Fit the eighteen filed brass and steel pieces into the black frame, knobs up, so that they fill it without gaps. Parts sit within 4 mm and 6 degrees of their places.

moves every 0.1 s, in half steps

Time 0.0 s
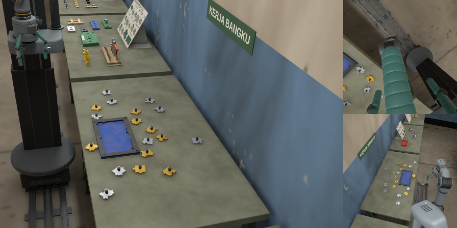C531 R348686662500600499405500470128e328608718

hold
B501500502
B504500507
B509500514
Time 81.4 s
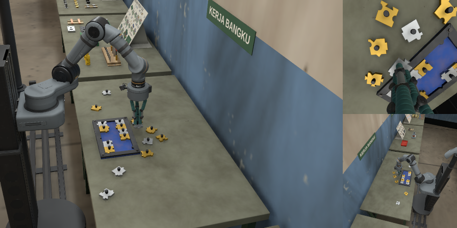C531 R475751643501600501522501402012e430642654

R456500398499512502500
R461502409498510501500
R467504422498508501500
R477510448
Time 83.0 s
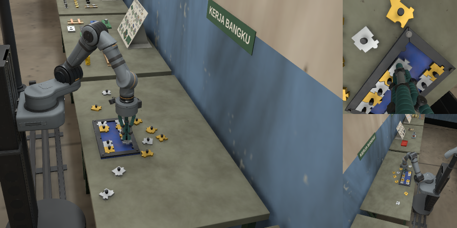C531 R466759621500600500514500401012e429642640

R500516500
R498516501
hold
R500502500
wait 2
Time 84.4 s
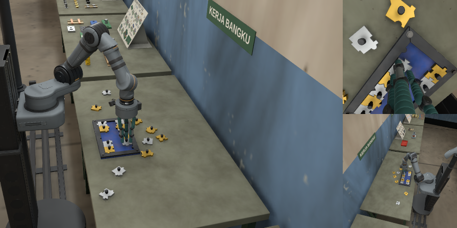C531 R466760621500600500514500401029e431643640

R493474510500494500500
R480470533500486500500
R464476556500476500500
R452488572501470502500
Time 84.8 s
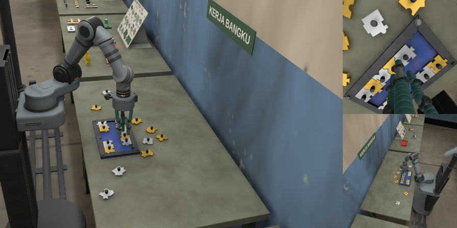C531 R460755630501600500527500404029e424639645

R445496583501460502500
R439500592501452502500
R437500597500448500500
R435498600500444500500
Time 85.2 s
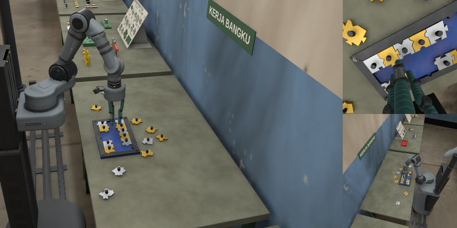C531 R447755650501600500560499420029e413634657

R435498598501442502500e439494557
R436500596501442502500e435498554
R435500598502444501500e437504549
R437500597502444501500e436504546
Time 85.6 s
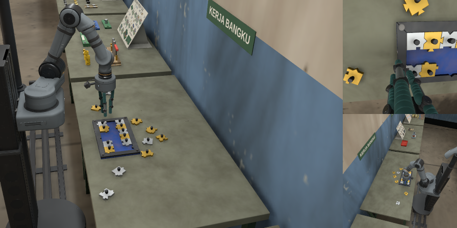C531 R433755672500600500588500453029e399634669

R438500595500448500500e444502543
R439500592500452500500e449500540
R445502585502458501500
R452506572502468501500
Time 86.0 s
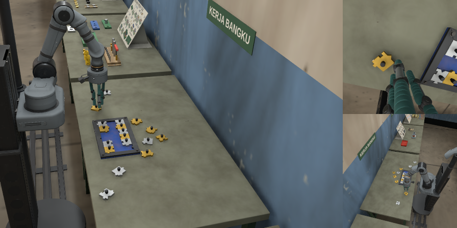C531 R422755689501600500598499482029e388634678

R466512554502478501500
R478516533501486502500
R490514517502492501500
R498508507502496499500
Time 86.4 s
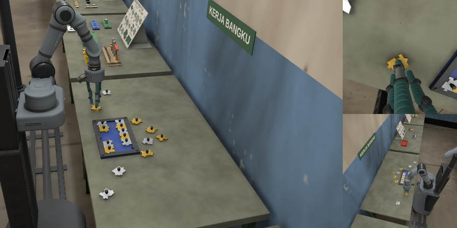C531 R416758698500600500600500495029e386635683

R500502500
hold
hold
hold
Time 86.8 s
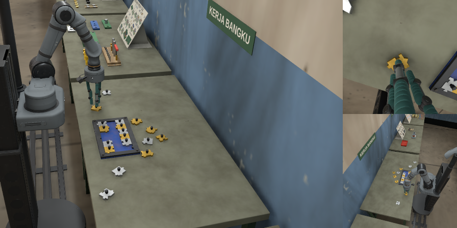C531 R416758697500600500600500495029e386635683

R501502504
R502504508
R502508508
R501514504500500500493
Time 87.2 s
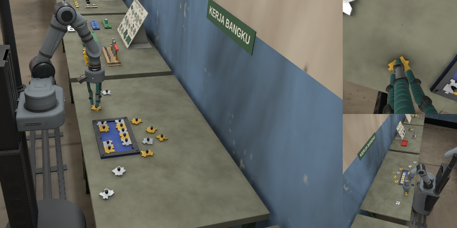C531 R416759699500600500600500495029e387636684

R500518500
R500520500500502500471
R500512500
hold
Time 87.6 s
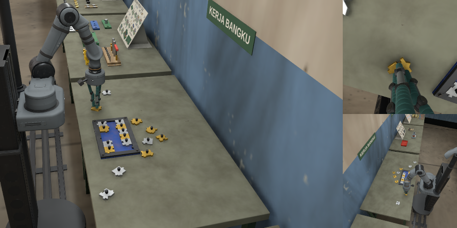C531 R416763699500600500600500494013e390637685

hold
hold
hold
R500498500
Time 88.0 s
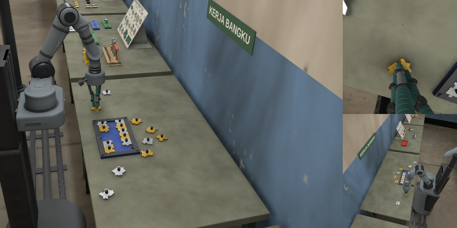C531 R416763699500600500600500494012e390637685

R500486500
R501470498500502500500
R506456492500518500500
R510450485500540500500
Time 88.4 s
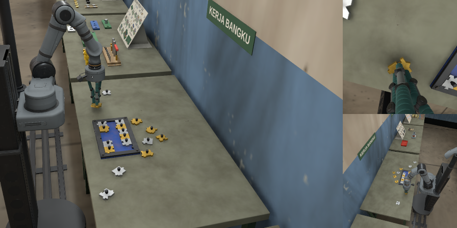C531 R417755698500600500599500485012e386635683

R519462472500560500500
R526480461500570500500
R530492458501574502500
R528496459498576501500
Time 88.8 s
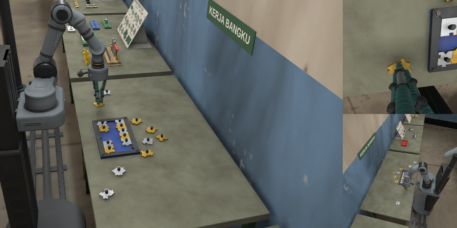C531 R423751689500600501577501437012e386633677

R524498462498576501500
R523498464498576501500
R523500464498576501500
R525500464499576498500
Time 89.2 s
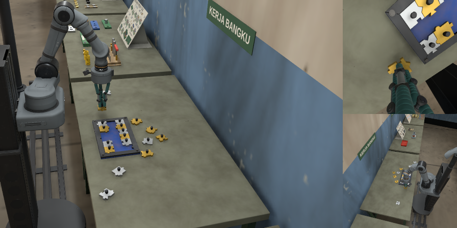C531 R428751681499600500530500405012e390633675

R525498464499576498500
R524498462498576501500e513506488
R524500462498576501500
R524500462498576499500
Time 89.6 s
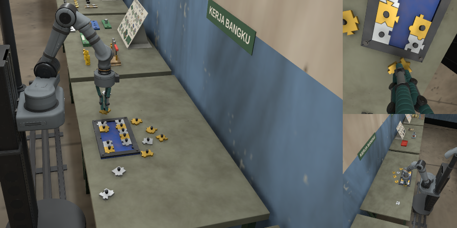C531 R433751673500600500473500404012e393634671

R528498461499578498500
R528500459500578500500
R529504456498574501500
R529506456498570501500
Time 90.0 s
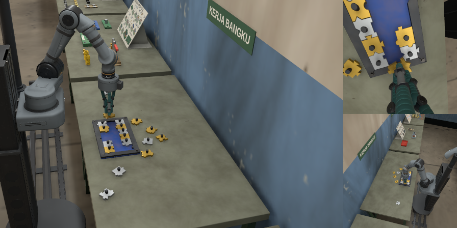C531 R440752664499600500425500434012e399635668

R522508467499554498500
R513510480499536498500
R505508490498518499500
hold
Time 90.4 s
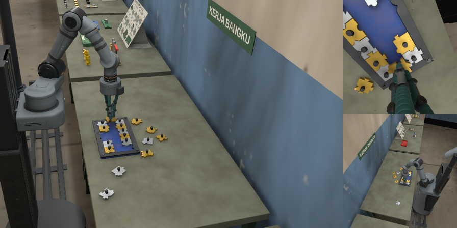C531 R442754660500600500411500454012e403636665

R500500500500500500500
R498498501
hold
hold
hold
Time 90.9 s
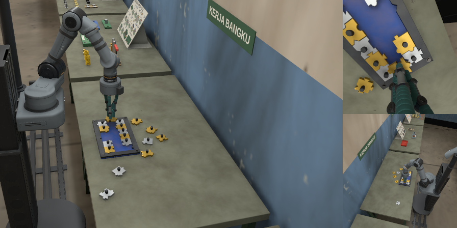C531 R442754660500600500411500454012e403636665

R501512502
R501526504
R501528504
R501520502
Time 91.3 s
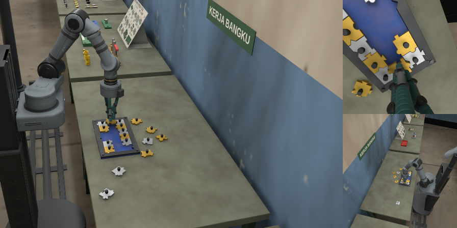C531 R442758660500600500411500454012e406638665

R500516500
R500516500
R500510500
hold
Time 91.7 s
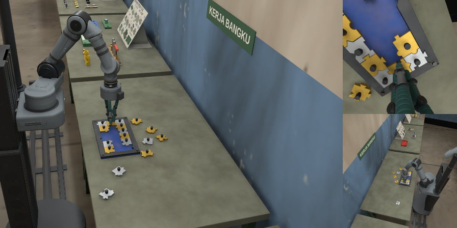C531 R442761660500600500411500454012e408639665

hold
R500502500500500500517
hold
hold
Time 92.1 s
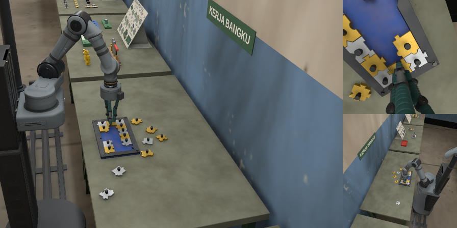C531 R442761660500600500411500454019e408639665

hold
hold
hold
R500494500
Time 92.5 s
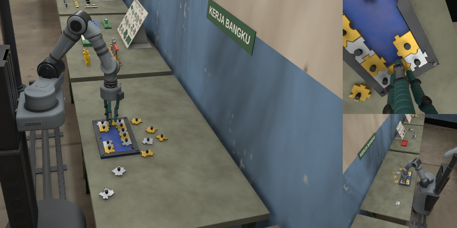C531 R442761660500600500411500454029e408639665

R500480500
R501470483500494500500
R505470453500484500500
R509478424501474502500e496498466
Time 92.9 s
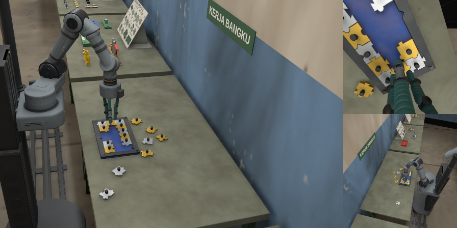C531 R443755654500600500415500447029e405637663

R512490403501466502500e512502455
R510498391500458500500e526506445
R514502382500452500500
R514502375500446500500
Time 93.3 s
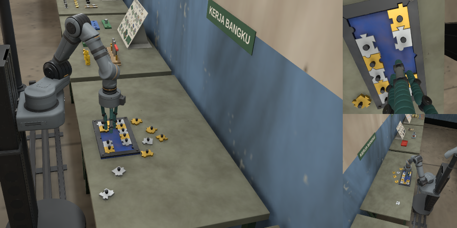C531 R446755633500600500433500425029e409638651

R513500373500442500500
R514500375500440500500
R514502375499438498500
R514502375499438498500
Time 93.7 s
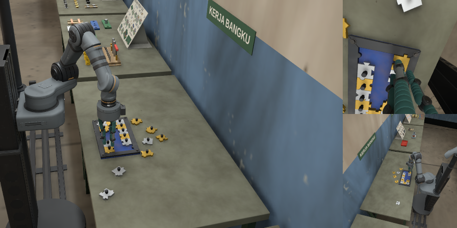C531 R449755605500600501472501404029e417641635

R514500375498436499500
R514500375498436499500
R514500375499438498500e527534415
R513500373499440498500e525536414
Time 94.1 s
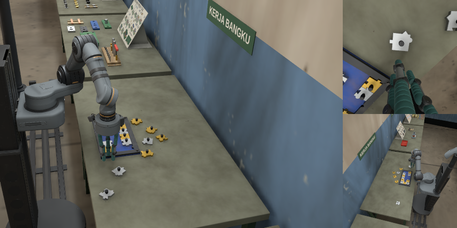C531 R452755574500600501524501403029e424647617

R515500373499442498500e525534414
R514502377498444499500
R515502379498450499500
R513502388499456496500
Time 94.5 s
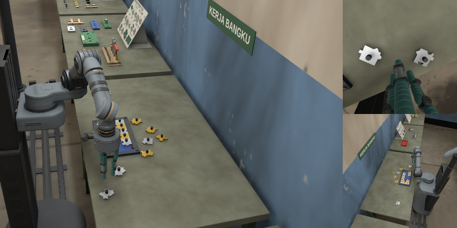C531 R455755547499600501560501420029e429655596

R511506401499464496500
R507510425498474499500
R506516457498484499500
R505514480498490499500
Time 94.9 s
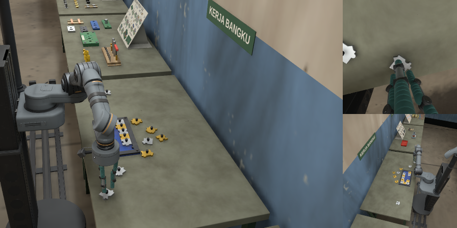C531 R456758533499600501573501432029e432661582

R502506493
hold
hold
hold
